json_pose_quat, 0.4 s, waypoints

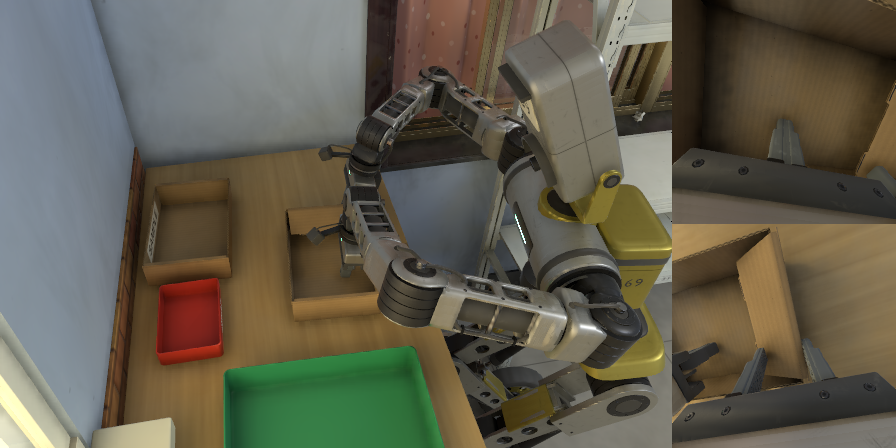R 412 -230 59, 26 7 -96, 8 -100 -5, 49. L 421 -91 16, 14 -7 -99, 7 -99 8, 0. Base. Camera 453 740 940, -1 -73 -69, -100 2 -1
{"right": {"position": [0.412, -0.230, 0.059], "rotation": [0.029, -0.990, -0.037, -0.132], "gripper": 0.049}, "left": {"position": [0.421, -0.091, 0.016], "rotation": [0.038, 0.996, 0.039, 0.070], "gripper": 0.000}, "base": [0.000, 0.000, 0.000]}

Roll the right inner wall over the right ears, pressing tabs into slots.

{"right": {"position": [0.413, -0.239, 0.030], "rotation": [-0.044, -0.989, -0.051, -0.131], "gripper": 0.025}, "left": {"position": [0.421, -0.091, 0.003], "rotation": [0.040, 0.996, 0.040, 0.069]}}
